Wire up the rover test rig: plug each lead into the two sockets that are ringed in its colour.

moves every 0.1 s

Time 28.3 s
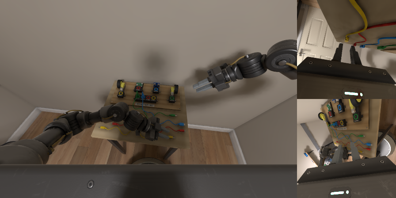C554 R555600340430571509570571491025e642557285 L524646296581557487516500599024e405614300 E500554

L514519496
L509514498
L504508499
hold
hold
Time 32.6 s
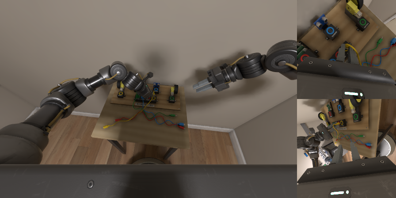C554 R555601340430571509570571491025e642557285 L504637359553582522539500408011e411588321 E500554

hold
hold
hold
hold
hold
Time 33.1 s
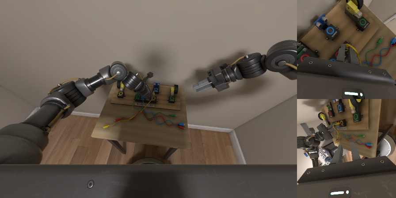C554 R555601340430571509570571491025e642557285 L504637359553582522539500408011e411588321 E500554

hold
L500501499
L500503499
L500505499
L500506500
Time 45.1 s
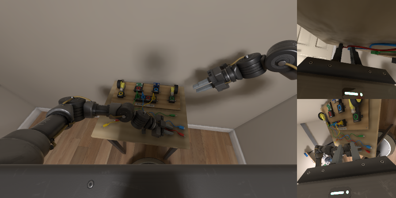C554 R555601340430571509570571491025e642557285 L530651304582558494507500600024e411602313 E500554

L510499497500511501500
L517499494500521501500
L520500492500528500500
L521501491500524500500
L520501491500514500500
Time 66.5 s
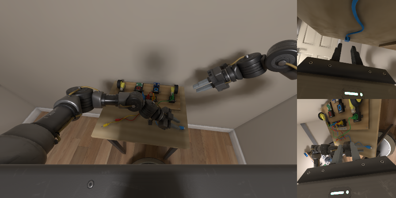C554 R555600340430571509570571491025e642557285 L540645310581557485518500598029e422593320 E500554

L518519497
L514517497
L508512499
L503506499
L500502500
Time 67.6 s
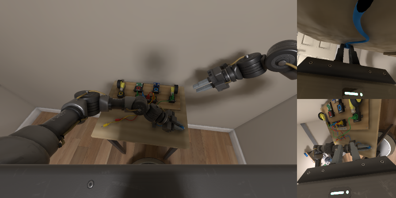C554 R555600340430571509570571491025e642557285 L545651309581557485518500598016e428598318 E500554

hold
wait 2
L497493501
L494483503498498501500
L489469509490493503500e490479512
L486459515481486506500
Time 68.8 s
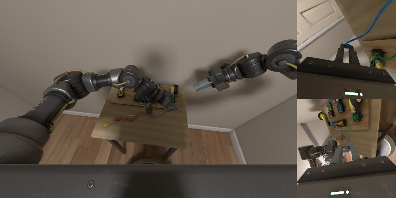C554 R555600340430571509570571491025e642557285 L532619325575565487462558572016e419578327 E500554

L478464539460462513500
L477469542460460513500
L476475544460459512500
L475483547461459512500
L474492549462458512500
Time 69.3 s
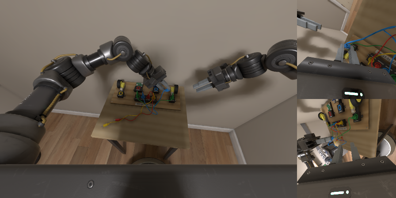C554 R555600340430571509570571491025e642557285 L520606348568573489427566483016e418566330 E500554

L475503550464458512500
L475514549466458511500e511487504
L478525547468459511500e516490502
L481535545471460510500e523496502
L486544539474462509500
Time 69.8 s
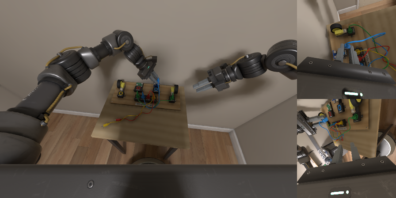C554 R555600340430571509570571491025e642557285 L509617371561579491459522412016e425560331 E500554

L491550532478467508500
L496550523484475506500
L501545515490484504500
L504534507496492502500
L504522503
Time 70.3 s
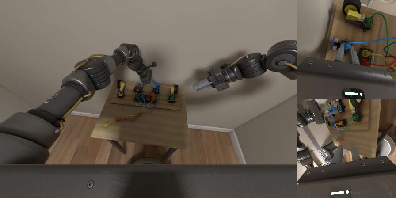C554 R555601340430571509570571491025e641557285 L508638380557582493488500401016e444566329 E500554

L502510501
hold
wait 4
L500500500
hold
hold
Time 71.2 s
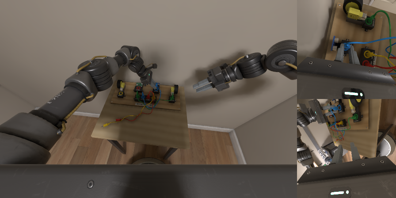C554 R555600340430571509570571491025e642557285 L509640380557582493488500401016e447567329 E500554

hold
L501502500
L501504501
L501506501
L500506501
L500506500
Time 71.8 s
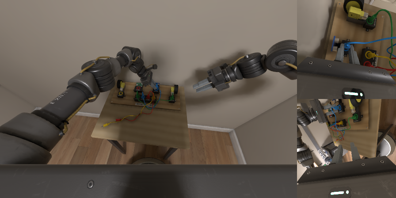C554 R555600340430571509570571491025e642557285 L509641380557582493488500401016e450567328 E500554

L500507500
L500509500
L500510500
L500511500499500501500
L500512500
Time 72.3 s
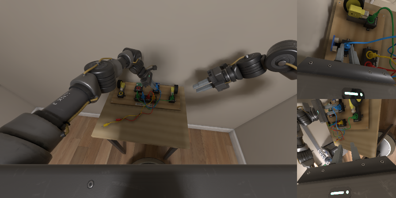C554 R555600341430571509570571491025e642557286 L509643381558581493488500401016e452568328 E500554

L500512500
L500514500
L500515500
L500515500500500502500
hold
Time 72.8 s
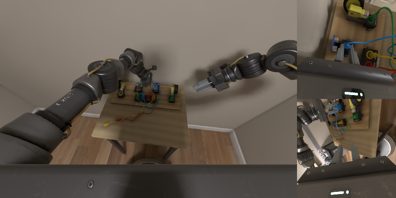C554 R555600341430571509570571491025e642558286 L509643382559581493488500401016e454568328 E500554

hold
R492501502500499500500 L500507500e492502501
R482500500501498500500 L500501500500500502510e484498504
R465497497504493500500 L500499500500500502506e487497504
R451492492508488500500 Le495498501
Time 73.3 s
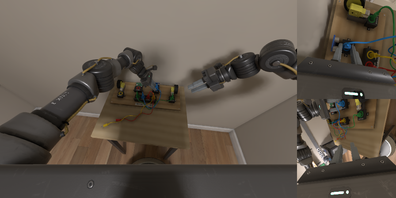C554 R545600339429571507571571498025e639558288 L509643380557582493488500401026e450567328 E500554

R439489488512482500500
R434489486514478501500
R433493487516474501500e459500543
R434497488517473502500e455502541 L498500501
R434502488519471504500e451504539 L495494501
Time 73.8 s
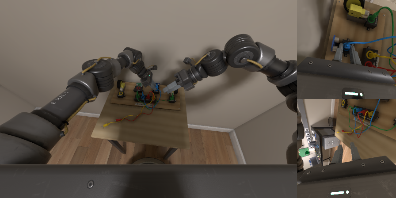C554 R513596333428569496560566544025e621559309 L509643380557582493488500401022e449567328 E500554

R435506487519470505500 L490487500
R436511487520470506500 L481474501
R437516488521470507500 L472463502
R439522488521470508500 L462455501
R440525488521470509500 L456453498
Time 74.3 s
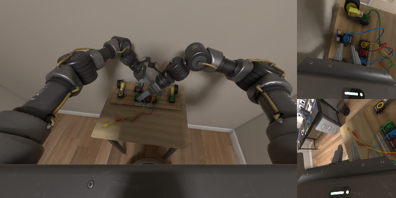C554 R481604327427565480518547587025e595565324 L496627381557582493488500401022e432561331 E500554

R443530487520472510500 L451456494500500501500e441476499
R446534488520473511500 L448461491500500502503e442473495
R449539488519475511500 L444468486500500503500e440471490
R450542489518476512500 L442472483500500503500e441474486
R453546489515479511500 L440478481499501503500e446474483
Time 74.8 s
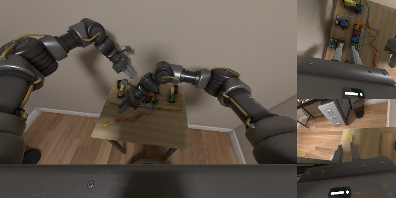C554 R454622321427560467470515594025e568575327 L469610375553585495488501401025e402548328 E500554

R457549489514483510500 L439482479499501503500e449477479
R466546490510488507500 L439486478500500504500e450477475
R474541492506492505500 L439489475500500504500e452481472
R483528495503497502500 L440491475500501504500e458485472
R491519496 L443494476500501503500e461483470
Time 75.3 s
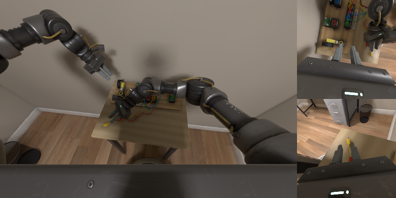C554 R440641317427557462454500589025e549584324 L439603364548588495488501401025e377538315 E500554

R497510498 L449495478500500503500
L459497481
R500500500 L472498487
L483499492
L492500496
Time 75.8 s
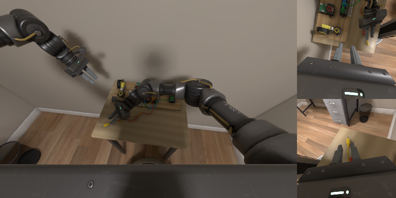C554 R440643316427558463454500589025e548586323 L422602357546588495488500401025e365534304 E500554

hold
hold
hold
hold
R493503498500502500500
R486507495500504500500
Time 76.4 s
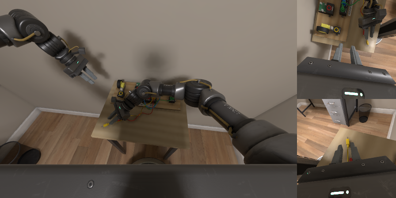C554 R438644316427558464456500590025e547586323 L422602357546589494488500401025e364534304 E500554

R480513492500505500500
R480518493500505500500
R485518494
R492513497
R498507499
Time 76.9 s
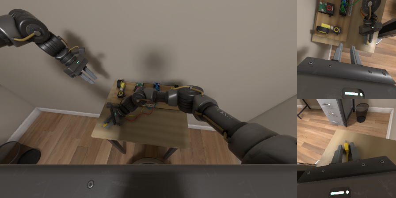C554 R431651313425557467461500592025e541592319 L422602357546589494488500401025e364535304 E500554

hold
R500502499500501500475
hold
hold
hold
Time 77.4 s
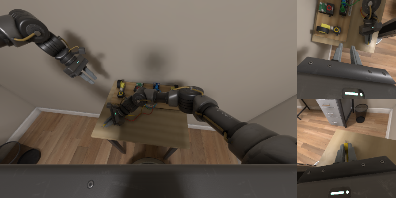C554 R431651313424557468461500592011e541592318 L422602357546589494488500401025e364535304 E500554

R500502499
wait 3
R502494501499500499500
R504485504496503497500
R507472512487513491500
R511464518476525485500
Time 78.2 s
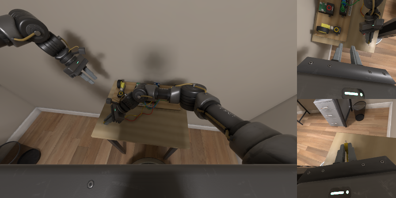C554 R433644316425560470473514595011e543590320 L422602357546588494488500401025e365534304 E500554

R512460523467535480500
R511463525463540478500
R510468527462542479500
R510471528462545479500
R510475528463546481500
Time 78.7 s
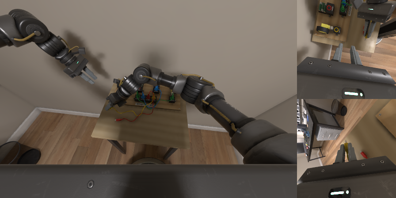C554 R438627329431570481548564559011e545583324 L422602357546588494488500401025e365535304 E500554

R510478529464547482500
R510482531465548484500
R510486532466549485500
R510491534467551486500e490480504
R510495536468551488500e493476505
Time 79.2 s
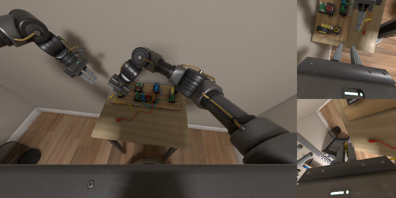C554 R443619345439579492575554462011e540575325 L422602357546589494488500401025e364535304 E500554

R511501539470552490500e491479504
R511508539470553491500e486487500
R509518540471555492500
R507527538474553493500
R504532531480544495500
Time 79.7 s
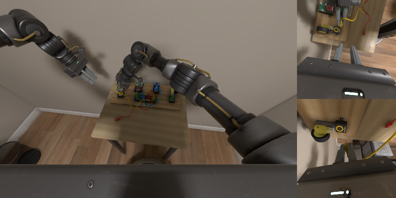C554 R448627365448585503511510401011e532569325 L422602357546589494488500401025e364534304 E500554

R502534523486533497500
R499528514492519499500
R498520507
R498510502
R499504501
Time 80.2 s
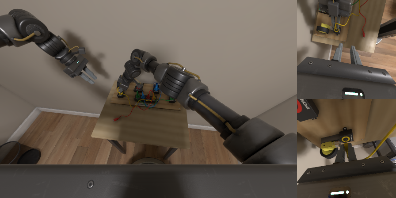C554 R448638370451587506488500401011e522569321 L422602357546588494488500401025e365534304 E500554

hold
hold
hold
hold
hold
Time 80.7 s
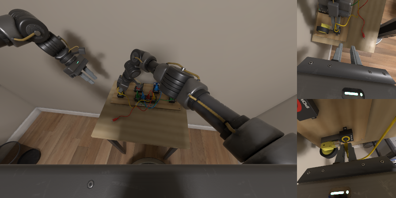C554 R448638370451587506488500401011e521568321 L422602357546588494488500401025e364534304 E500554

hold
hold
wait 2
R500502499
R499505499500501500500
R500506499
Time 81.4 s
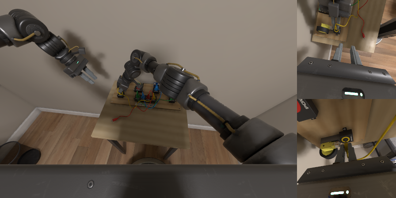C554 R447639370451587506488500401011e521569320 L422602357546588494488500401025e364534304 E500554

R500506500
R500506501
R500506500
R500507500
R500508500
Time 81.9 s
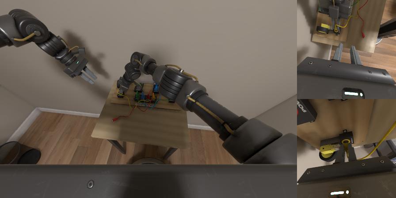C554 R447641370450586506487500401011e520570320 L422602357546589495488500401025e364535304 E500554

R500508500 L500500501
R500510500
R500512500
R500512500
R500512500
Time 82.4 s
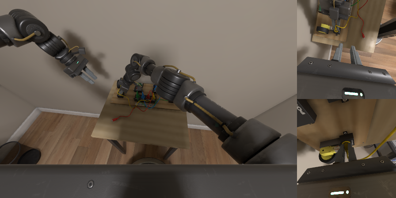C554 R447643371450586506488500401011e517569319 L422602357546589495488500401025e364535305 E500554

R500515499e497503498
Re499505499
hold
R501515499499500498500
hold
